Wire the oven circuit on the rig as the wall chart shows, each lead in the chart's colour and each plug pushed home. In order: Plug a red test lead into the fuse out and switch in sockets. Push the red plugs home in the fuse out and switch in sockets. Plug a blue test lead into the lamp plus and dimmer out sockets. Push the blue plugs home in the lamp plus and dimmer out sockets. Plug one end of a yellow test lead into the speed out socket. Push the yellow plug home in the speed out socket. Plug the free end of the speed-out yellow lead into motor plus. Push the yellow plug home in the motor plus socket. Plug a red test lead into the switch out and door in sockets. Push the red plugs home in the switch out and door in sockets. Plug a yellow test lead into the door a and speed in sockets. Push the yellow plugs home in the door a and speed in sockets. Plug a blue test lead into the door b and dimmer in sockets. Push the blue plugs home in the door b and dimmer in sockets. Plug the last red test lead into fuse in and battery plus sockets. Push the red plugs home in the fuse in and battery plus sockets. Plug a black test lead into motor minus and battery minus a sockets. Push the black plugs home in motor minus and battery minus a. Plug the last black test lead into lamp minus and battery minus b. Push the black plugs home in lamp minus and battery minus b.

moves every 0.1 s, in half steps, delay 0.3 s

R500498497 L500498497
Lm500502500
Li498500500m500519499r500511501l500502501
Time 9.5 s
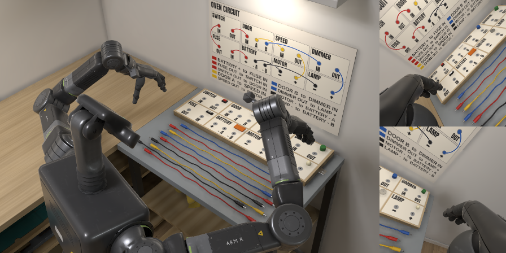C541 R562737493500600500581500558096t515488623i521606624m504606625r487607622l472604602e546720406 L453740566500600500419500442096t515512623i521394624m504394625r487393622l472396602e370738551

Li496500500m500544485r500542494l502524507
Li495500500m502554462r502563467l506554496
Lm502540457r503550448l507560468
Li498500500m502517470l505537455
Ll501510465
Lm500501494l500500486
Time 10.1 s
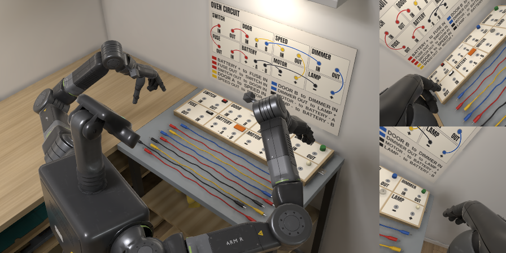C541 R562737493500600500581500558096t515488623i521606624m504606625r487607622l472604602e546720406 L453740566500600500419500442076t515512623i517395624m505448598r489451601l476439605e370738551

Lm500500495r500499495l500499494
Rm500498500
Ri498500500m500481499r500489501l500498501 Lr500500498
Ri496500500m500456485r500458494l502476507 Lr500500499
Ri495500500m502445462r502437467l506446496
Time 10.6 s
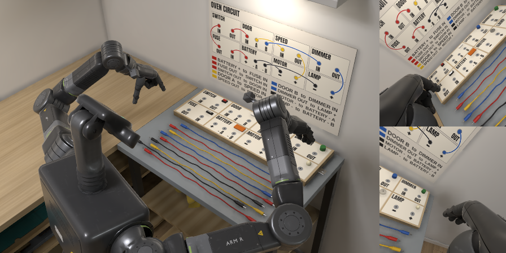C541 R562737493500600500581500558096t515488623i521606624m504606625r487607622l472604602e546720406 L453740566500600500419500442072t515512623i515394624m506457575r490460568l478461561e370738551

Rm502460457r503450448l507440468
Ri498500500m502484470l505463455
Rm501496488l501490465
Rm500499494l500500486
Rm500500495r500501495l500501494
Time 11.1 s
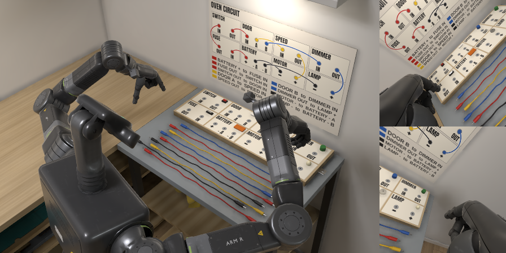C541 R562737493500600500581500558072t515488623i516604624m506545585r490540580l478541586e546720406 L453740566500600500419500442072t515512623i515394624m506457574r490460566l479461560e370738551

hold
R496498498501500501500
R489500503504498504500e500498497
R483504508508496509500e502498493
R477504511511496512500e502496490
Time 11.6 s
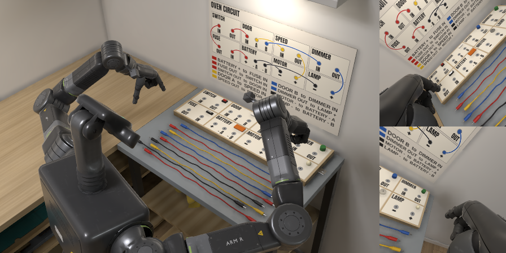C541 R562737493500600500581500558072t515488623i515606624m506544574r490540567l479539560e546720406 L453740566500600500419500442072t515512623i515394624m506457574r490460566l479461560e370738551

R470506512514494514500e503496486
R461506515518494519500e503494486
R454508516519494526500e505496479
R447506517521494530500e503494480
R439506517522496537500e503494477
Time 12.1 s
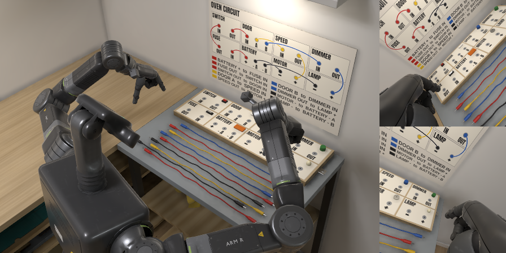C541 R555739497490599508579503561072t515488623i515606624m506544574r490540566l479539560e546719404 L453740566500600500419500442072t515512623i515394624m506457574r490460566l479461560e370738551

R432502516525498543500e503492472
R425500511526500550500e503490469
R423492507526504559500e504492466
R424484504524508566500e504494466
R426476501523512573500e502492465
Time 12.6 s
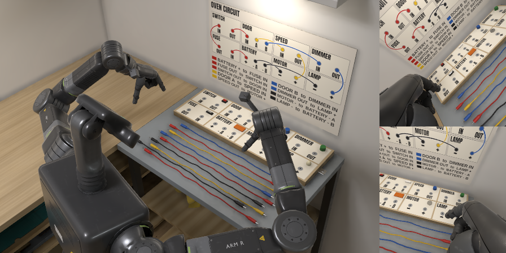C541 R539740502460588526574514565072t515488623i515606624m506544574r490540566l479539560e547718398 L453740566500600500419500442072t515512623i515394624m506457574r490460566l479461560e370738551

R434468497521518580500e501490460
R446460493519522587500e499490459
R463454491516528592500e500494456
R486450491513534598500e498494458
R504452493509542608500e498498458
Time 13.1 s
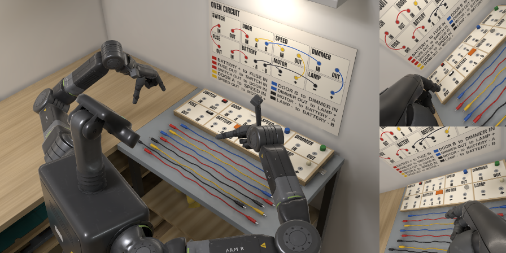C541 R519734504422542547563545564072t515488623i515606624m506544574r490540566l479539560e548715389 L453740566500600500419500442072t515512623i515394624m506457574r490460566l479461560e370738551

R521450502505546615500e496490470
R525458515497548622500
R526468525492546621500
R529492527489544621500
R538506525488544620500
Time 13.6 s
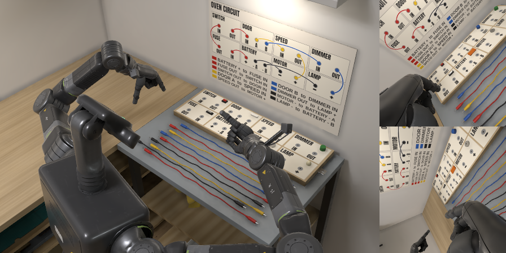C541 R519719506442467574522582553072t515488623i515606624m506544574r490540566l479539560e547713379 L453740566500600500419500442072t515512623i515394624m506457574r490460566l479461560e370738551

R545526515488548617500e497474525 L500496497
R549544502488552614500e495472527
R551562490489558613500e492470527 Le501500501
R550572477491562606500e491466525
R547580463492566599500e490468527
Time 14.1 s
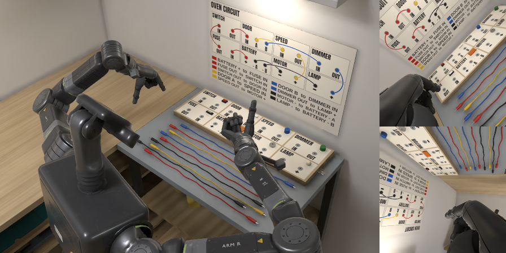C541 R532720512525456586453573551072t515488623i515606624m506544574r490540566l479539560e547707383 L453740566500600500419500442072t515512623i515394624m506457574r490460566l479461560e370737551

R546584447494570592500e488470525
R540588434495574582500e490474524
R536582424500578572500e488472525
R529576411502580562500e487468521
R525566404502580551500e484468524
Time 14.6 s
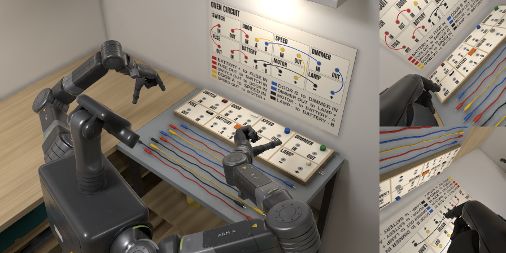C541 R547742503584514553446526580072t515488623i515606624m506544574r490540566l479539560e545700389 L453740566500600500419500442072t515512623i515394624m506457574r490460566l479461560e370737551

R519558399503582541500e485470522
R514546396504580533500e484474524
R509536397504576521500e487474518
R506524400504572513500e485476519
R502516401503570506500e488478517
